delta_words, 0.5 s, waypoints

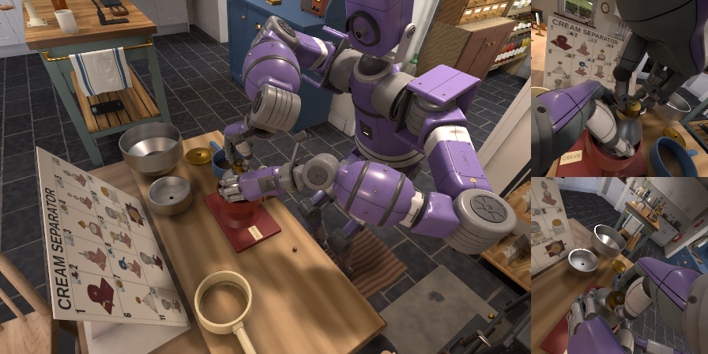R -47 454 527, 0 100 0, -60 0 80, 21, tips 7 28 123, 24 62 125, 7 67 126, -10 43 56. L -43 505 525, -42 62 67, 85 1 53, 83, tips 13 3 124, 22 -93 126, 4 -96 125, -12 -92 122. Base. Camera 667, 3 69 73, 100 -4 0

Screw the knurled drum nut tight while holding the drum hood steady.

R right 1 near 1 cw 8 close 15t517528489i498489496m499483493 L left 1 down 1 near 1 ccw 1 close 15t506481502i498508500m499506500r500505500 B500500500
